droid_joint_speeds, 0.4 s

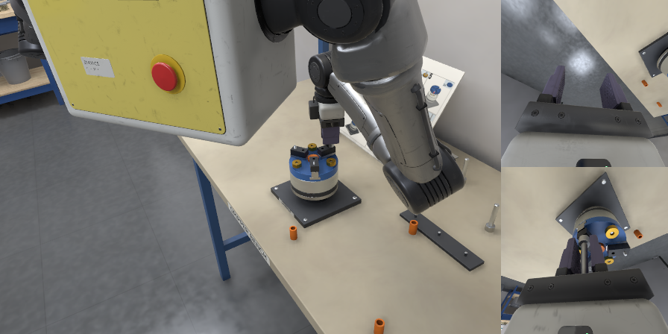R joints 18 18 -43 111 27 -110 114, 388 -98 170, 0 0 -100, -90 -43 0, 20. L joints 44 60 -74 128 58 -85 65, 348 261 229, 0 0 -100, -1 -100 0, 60. Torso joints 597. Base. Camera -427 -365 698, 70 43 -58, 45 -88 -11

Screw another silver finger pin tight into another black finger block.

[0.36, 0.19, -0.19, 0.27, 0.48, -0.20, 0.41, 0.79, 0.00, 0.00, 0.00, 0.00, 0.00, 0.00, 0.00, 0.37, 0.001, 0.000, 0.000, 0.000]
